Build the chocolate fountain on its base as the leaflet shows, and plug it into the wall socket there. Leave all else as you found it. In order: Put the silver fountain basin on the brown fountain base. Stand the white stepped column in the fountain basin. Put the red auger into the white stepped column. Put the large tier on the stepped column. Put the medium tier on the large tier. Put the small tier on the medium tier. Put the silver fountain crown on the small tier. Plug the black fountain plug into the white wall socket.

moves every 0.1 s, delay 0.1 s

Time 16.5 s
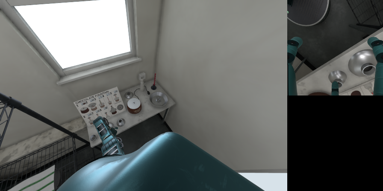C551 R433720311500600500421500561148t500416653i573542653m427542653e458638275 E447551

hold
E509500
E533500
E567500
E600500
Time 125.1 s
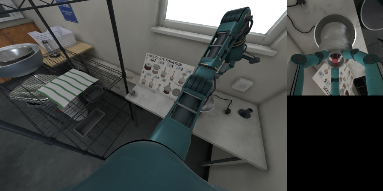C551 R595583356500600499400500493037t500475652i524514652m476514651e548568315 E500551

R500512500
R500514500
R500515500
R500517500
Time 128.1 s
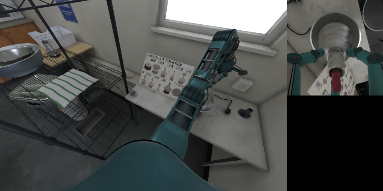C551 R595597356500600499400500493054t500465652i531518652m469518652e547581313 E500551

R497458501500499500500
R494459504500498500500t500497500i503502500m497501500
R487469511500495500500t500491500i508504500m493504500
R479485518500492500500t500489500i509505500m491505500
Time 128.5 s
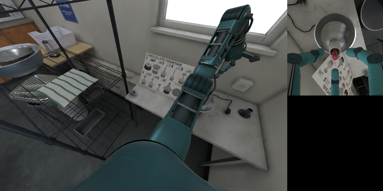C551 R594580358500600500400500491057t500463652i532518652m468518652e547567315 E500551

R470502524500488500500
R463514527500486500500
R459521527500486500500
R457524524500485500500
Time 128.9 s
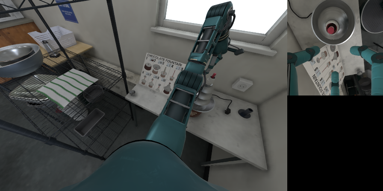C551 R580582368500600499404500474075t500454652i539523652m461523652e540567320 E500551

R456525521500485500500
R455526519500485500500
R455526517500486501500
R455527515499486501500
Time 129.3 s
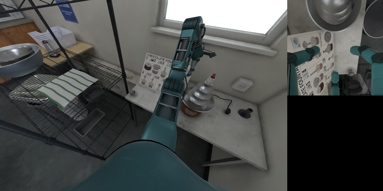C551 R561593377501600499412500453075t500454652i540523652m460523652e529579324 E500551

R455527514499486501500
R454527513499486501500
R454527512500486500500
R454527511500486500500
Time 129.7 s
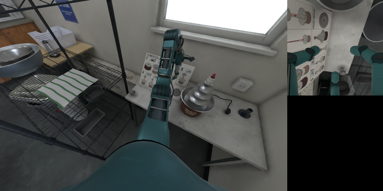C551 R542604383500600498423499436075t500454652i540523652m460523652e518590325 E500551

R454528510500486501500
R453528510500486501500
R453528509500486501500
R454527508500486500500
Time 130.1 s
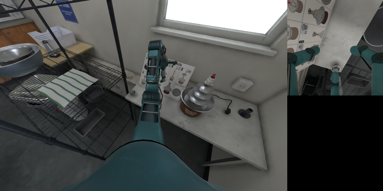C551 R522616387500600498439499421075t500454652i540523652m460523652e507599324 E500551

R454527508500486500500
R453527508501486501500
R453528508501486501500
R453528507501485501500
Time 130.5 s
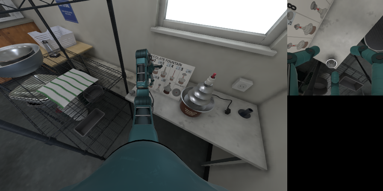C551 R502628391500600499456499410075t500454652i540523652m460523652e496606321 E500551

R454527506501486500500
R454527506501486500500
R458524505501487501500
R465520504501489501500
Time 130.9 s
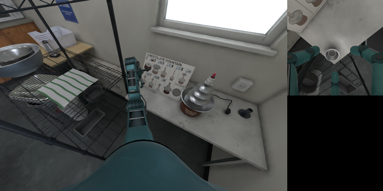C551 R482640394501600499477499403075t500454652i540523652m460523652e487610318 E500551

R476515503501493501500
R486509502501496501500
R493504500
R498501500500499500500
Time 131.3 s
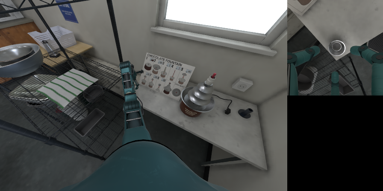C551 R473645395500600500486500401075t500454652i540523652m460523652e483611317 E500551

hold
hold
R501503499
R500507498
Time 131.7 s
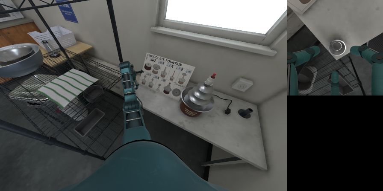C551 R473646395500600500487500401075t500454652i540523652m460523652e483611317 E500551

R500514498
R499520498
R500527497
R500530497
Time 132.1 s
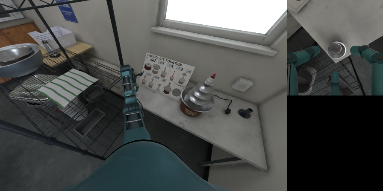C551 R473653394500600500486500401075t500454652i540523652m460523652e483613315 E500551

R500528498
R500525498
R500520499
R500515500
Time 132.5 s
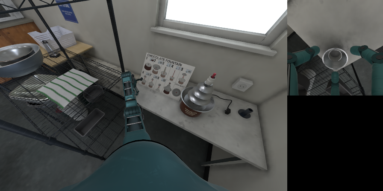C551 R473664393500600500486500401075t500454652i540523652m460523652e483617312 E500551

R500508500
R500504500
R500502500
hold
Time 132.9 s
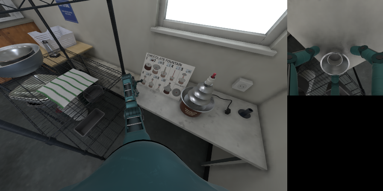C551 R473668393500600500486500401075t500454652i540523652m460523652e483618312 E500551

hold
Rt500505500i496498500m504498501
hold
Rt500505500i496498500
Rt500505500i496498500m504497500
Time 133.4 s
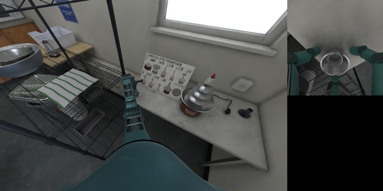C551 R473668393500600500486500401069t500457652i537522652m463522653e483618311 E500551

Rt500505500i496498500m505497500
Rt500505500i496498500m505497500
Rt500505500i496498500m505497500
Rt500505500i496498500m505497500
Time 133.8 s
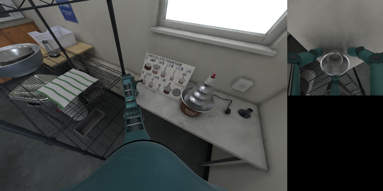C551 R473668393500600500486500401058t500463652i533519652m468519653e483618311 E500551

Rt500505500i496498500m505497500
Rt500505500i496498500m505497500
Rt500505500i496498500m505497500
Rt500505500i496498500m505497500
